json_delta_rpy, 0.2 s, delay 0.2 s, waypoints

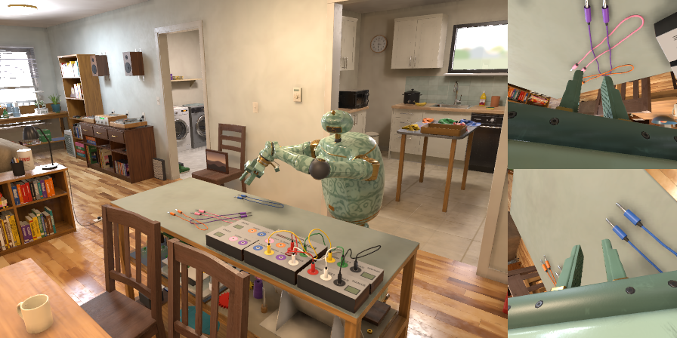R 606 -249 126, 54 -42 -72, -80 -2 -60, 27. L 652 -5 196, 52 -23 -82, 43 90 1, 27. Base. Camera 1170 1600 758, -31 -91 -28, -94 33 -3

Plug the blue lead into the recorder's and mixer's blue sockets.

{"right": {"position": {"x": -15.8, "y": 0.2, "z": -20.0}, "rotation": {"roll": -12.6, "pitch": 8.7, "yaw": 8.1}}, "left": {"position": {"x": 0.1, "y": 0.0, "z": 0.4}, "rotation": {"roll": -0.3, "pitch": 0.2, "yaw": 0.0}}, "base": {"forward": 0.0, "left": -0.1, "turn_left": 0.0}}
